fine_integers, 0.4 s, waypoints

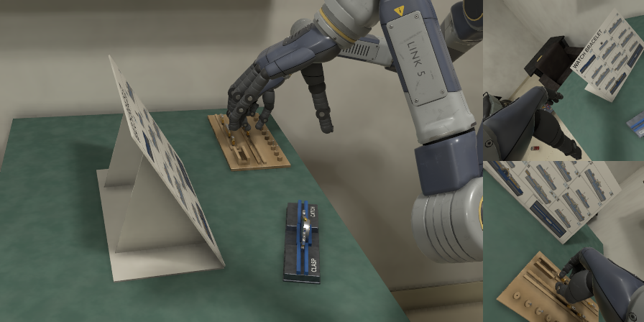R 553 -266 81, 6 -11 -99, 90 44 0, 3, tips 15 33 124, 16 59 124, 6 43 74, -10 40 66, -21 39 59. L 437 321 341, 0 0 -100, -100 0 0, 96, tips 15 12 123, 21 -106 124, 4 -106 125, -13 -107 122, -28 -104 102. Base. Camera 370 1132 676, 13 -89 -44, -99 -16 3
55250,-26627,8145,16012,25760,-984,268,1516,3332,12352,1584,5869,12442,628,4330,7385,-977,4042,6552,-2136,3892,5924,43706,32074,34149,-22204,22218,-40,9600,1504,1201,12308,2110,-10567,12423,401,-10621,12530,-1254,-10690,12154,-2815,-10437,10222,0,0,0

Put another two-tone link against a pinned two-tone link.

60220,-41044,8106,16536,25146,-1369,693,1513,3160,12402,1486,6259,12540,628,4337,7383,-980,4035,6616,-2082,3916,5923,43726,32040,34165,-22204,22217,-37,9600,1501,1197,12309,2112,-10565,12424,401,-10619,12530,-1257,-10691,12154,-2817,-10436,10223,13,1,-2
